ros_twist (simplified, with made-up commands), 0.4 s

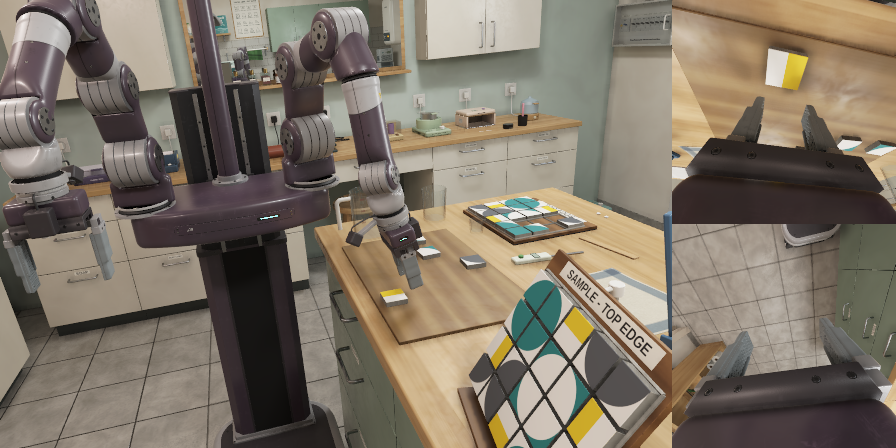R 424 -244 231, 0 0 -100, 0 100 0, 94. L 303 330 56, 0 24 -97, -100 2 0, 54. Base. Camera 1134 22 515, -92 18 -35, 23 97 -9

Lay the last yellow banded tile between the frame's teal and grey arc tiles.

right_twist: {linear: {x: 0.000, y: 0.000, z: 0.000}, angular: {x: 0.00, y: 0.00, z: 0.00}}
right_gripper: {position: 0.094}
left_twist: {linear: {x: 0.013, y: -0.070, z: -0.024}, angular: {x: -0.03, y: 0.01, z: 0.01}}
left_gripper: {position: 0.054}
cmd_vel: {linear: {x: 0.000, y: 0.000}, angular: {z: 0.000}}
